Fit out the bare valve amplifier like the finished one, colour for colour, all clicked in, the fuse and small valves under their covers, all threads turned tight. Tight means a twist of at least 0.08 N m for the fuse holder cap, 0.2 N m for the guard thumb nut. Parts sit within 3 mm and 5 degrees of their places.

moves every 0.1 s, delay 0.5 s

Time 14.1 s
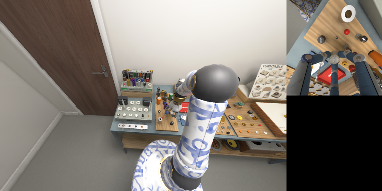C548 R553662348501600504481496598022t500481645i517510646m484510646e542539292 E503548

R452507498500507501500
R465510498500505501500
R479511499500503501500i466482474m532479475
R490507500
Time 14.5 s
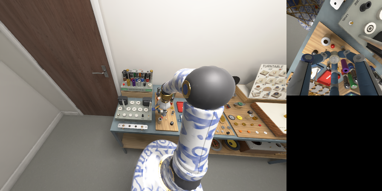C548 R529657346502600503493497600022t500481645i517510646m484510646e533537286 E503548

R496503500
R499501500
hold
hold
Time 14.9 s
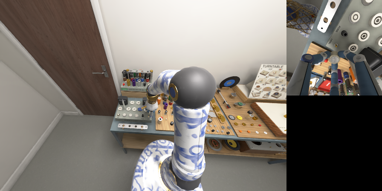C548 R513659345502600503502497600022t500481645i517510646m484510646e528539288 E503548

hold
R500507499
R500514499
R499515500
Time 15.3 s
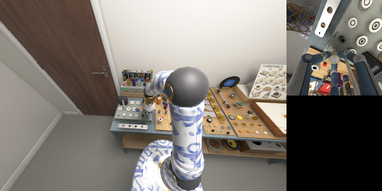C548 R510662345501600503503497600022t500481645i516510646m483510646e526540290 E503548

R500511500
R500506499
hold
hold
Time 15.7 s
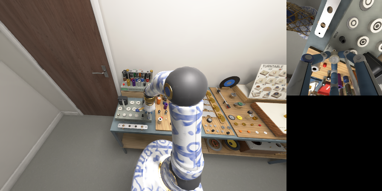C548 R510663345501600503503497600022t500481645i516510646m483510646e526540290 E503548

hold
R500506499t500525485i468480474m533480474
R500512500
R500514500
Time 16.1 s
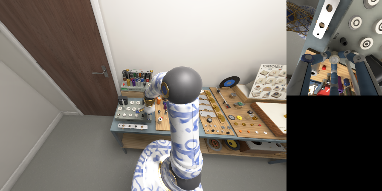C548 R510667345501600503503497600022t500481645i516511646m483510646e525542293 E503548

R500515499
R500515500
hold
hold
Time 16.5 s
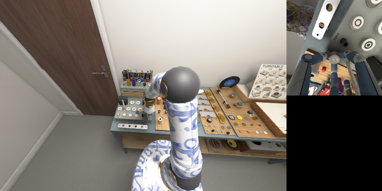C548 R510669345501600503503497600022t500481645i516510646m483510646e524542294 E503548

R500503499
R500497499
R500497499
hold
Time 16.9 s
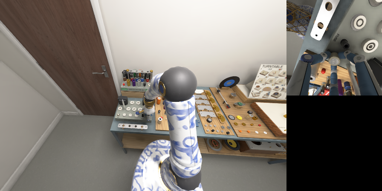C548 R510671345501600504502496600022t500482644i515511644m482509645e523544296 E503548

hold
Rt500514494i483489490m519490490
Rt500501500i499500500m501500500
Rt500499500i501500500m499500500
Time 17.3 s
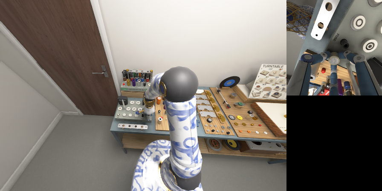C548 R510670344501600503502497600022t500481645i515511645m482509646e524543295 E503548

Rt500499500i501500500m499500500
Rt500498499i501500499m499500499
hold
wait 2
Rt500501500
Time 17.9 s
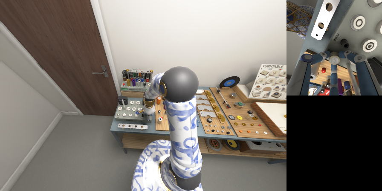C548 R510670344501600503502497600027t500480645i517512646m480510647e524543295 E503548

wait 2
R501489500
R501479500t500498502i502499501m502500500
R503475500500497500500t500504502i504500502m500502501
R507479500500492499500t500498501i501499501m502500500
R511486500499487499500t500503499i494496498m507497498
R514492499499483500500t500503500i496498500m504498500
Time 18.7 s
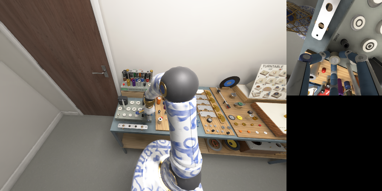C548 R510670344501600503503497600028t500479645i518513645m479511646e524543295 E503548

R515495500499482500500i497498501m503498501
R516495499500482500500i498499501m502499501
R516496499500481500500t500502500i497498500m503498500
R516496499499481500500t500503499i496498498m504498498
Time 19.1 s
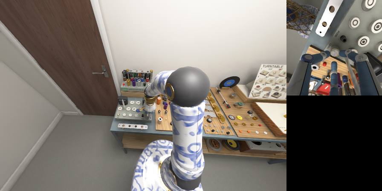C548 R511661344501600503497497600029t500480646i521512646m480512647e527539289 E503548

R516496500499481499500t500501500i499499500m501499500
R516497499499481499500t500502499i498499499m503499499
R516499499500481500500t500504498i494497497m506497497
R516500499500481500500t500499500i501500500m500500501
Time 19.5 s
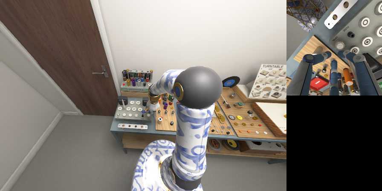C548 R518658344501600503469497595020t500483646i516509647m484509647e533538286 E503548

R516501499499481499500t500502500i498498499m502498499
R516502499499481499500t500504499i495497498m505497498
R516504500499482500500t500507497i492496496m508495495
R516505499500482500500t500497501i503502502m496502502
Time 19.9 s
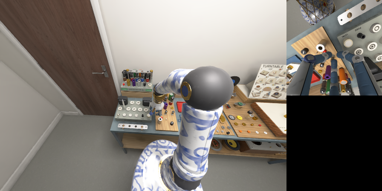C548 R524656344500600502446499584015t500485646i514508646m487508646e535537286 E503548

R516506499500481500500
R516507499499481499500
R516507499499481499500
R516507499500481500500
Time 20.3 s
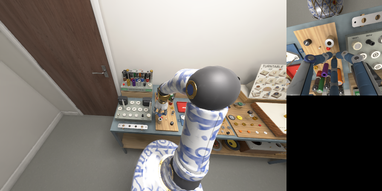C548 R532657344500600501423499563005t500489645i509505644m492505644e539537286 E503548

R515508499500481500500
R514510499500482500500
R512515500500485500500
R511520499500488499500
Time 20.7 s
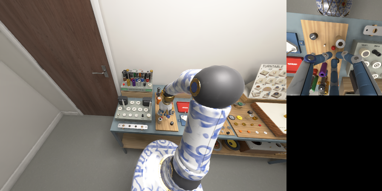C548 R538660344500600501410500543013t500485646i513507646m488507646e541538288 E503548

R507523500500493499500
R503523500
R501515500500500500500
R500506499
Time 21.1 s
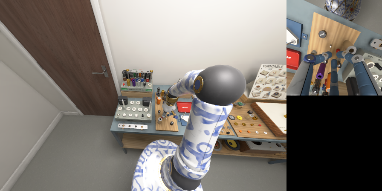C548 R544663344500600500401500517015t500484646i514508646m487507647e545539290 E503548

hold
R500500500
hold
hold
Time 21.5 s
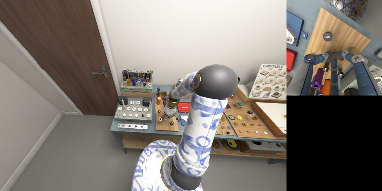C548 R547673343500600500400500505015t500484646i514508646m487507647e547543298 E503548

hold
R500505500e496503505
R500511500
R499512500
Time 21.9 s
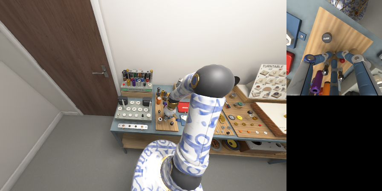C548 R547674343500600500400500505015t500484646i514508646m487507647e547543299 E503548

R500510500
R500506500
hold
hold
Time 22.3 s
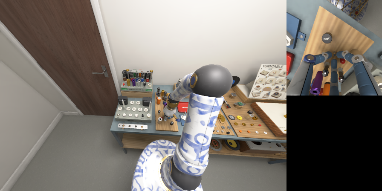C548 R547676344500600500400500505015t500484646i514508646m487507647e547544299 E503548

hold
Rt500504500i496498500m504498500
hold
Rt500504500m505498500
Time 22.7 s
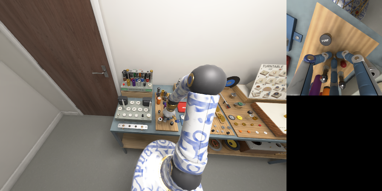C548 R547679344500600500400500505015t500484646i514508646m487507647e547546303 E503548

Rt500504500i496498500m505497500
Rt500504500i496498500m505497500
Rt500504500i496498500m505497499
Rt500501499i498499499m503498498
Rt500504497i494496496m507496495
Rt500507496i490494493m510494493
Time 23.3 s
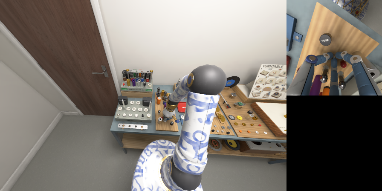C548 R547679344500600500400500505008t500488646i510506646m490506647e547546303 E503548

Rt500508496i490494493m511494493
hold
Rm510495494
hold
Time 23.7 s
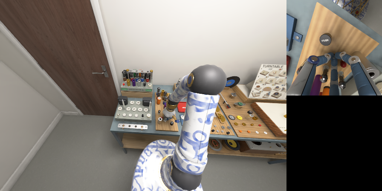C548 R547679344500600500400500505003t500490647i509505647m492504647e547546303 E503548

Rt500508496
hold
R500494500
R500484500
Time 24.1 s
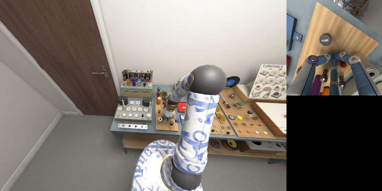C548 R547679344500600500400500505001t500490646i508504646m493503646e547546303 E503548

R500472500
R500463500
R495458497500501500500
R485457493499503500500
R472462488499506500500
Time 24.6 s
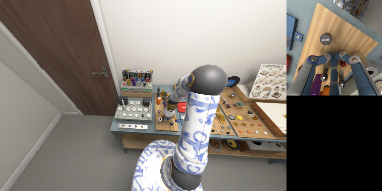C548 R547677344500600500400500505001t500491646i508505646m493504646e547546302 E503548

R461473484500508500500
R454484484500509501500
R449490489499510501500
R448497498499511501500
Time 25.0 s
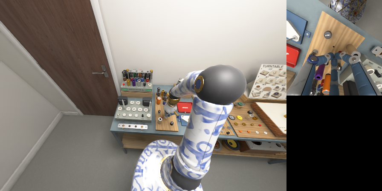C548 R546662343500600501400500506001t500491646i508505646m493504646e545539291 E503548

R448503509499511500500i492494495
R451508518500510500500
R454512522500509501500
R463514520500508501500
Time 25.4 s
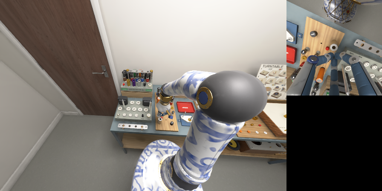C548 R526651336500600500402500520001t500491646i508505646m493504646e539534277 E503548

R476514515500505501500
R487511509501503501500
R494506504
hold
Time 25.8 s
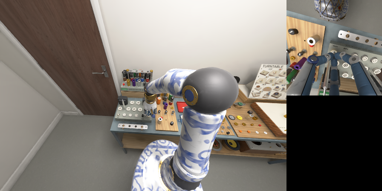C548 R506654341501600500406501534001t500491646i508504646m494504646e533538286 E503548

R500501500
hold
Ri491494495m509495495
hold
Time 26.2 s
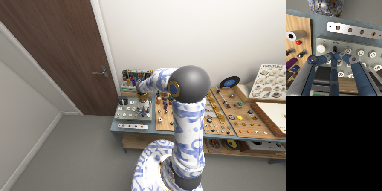C548 R499658345501600500408501539001t500491646i508504646m494504646e529541293 E503548

hold
R500503502
R499506503
R498505502
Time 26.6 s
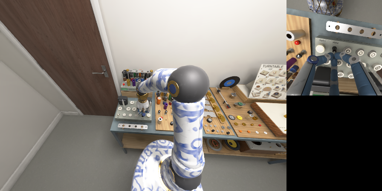C548 R498658345500600500408500539001t500491646i508504646m494504646e529541293 E503548

R498502499
R499500498
R500500497
R501500498
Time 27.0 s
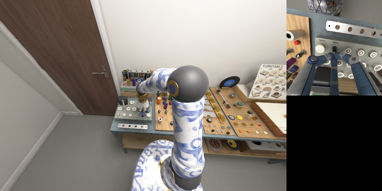C548 R498660346500600500408500539001t500491646i508504646m494504646e528542295 E503548

R502501498
R503501500
hold
R501500502
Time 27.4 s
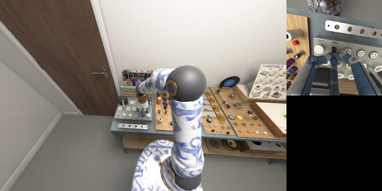C548 R498660346500600500408500539001t500491646i508504646m494504646e528542295 E503548

R501500503
R500501503
R498501502
R497500500
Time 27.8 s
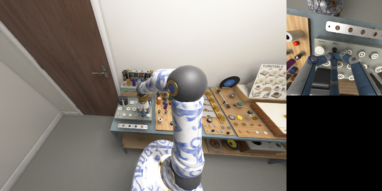C548 R498660345500600500408500539001t500491646i508504646m494504646e528542294 E503548

R497500499
R498501498
R500501497t501508495m508494495
R501501497
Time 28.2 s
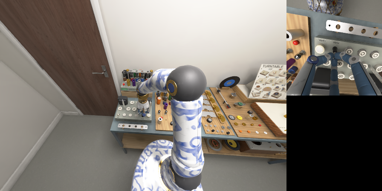C548 R498661346500600500408500539001t500491646i508504646m494504646e528542295 E503548

R502501498
R503501500
R503501501
R502501502
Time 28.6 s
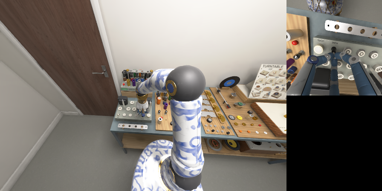C548 R498661346500600500408500539001t500491646i508504646m494504646e528542295 E503548

R501501503
R499501503
R498501502
R498502500
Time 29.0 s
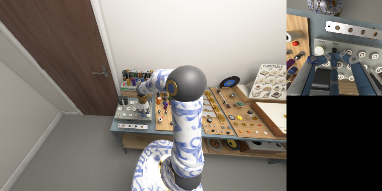C548 R498661345500600500408500539001t500491645i508504646m494504646e528542295 E503548

R499503498
R500504498t501507497i490493494
R500504499
R500504499
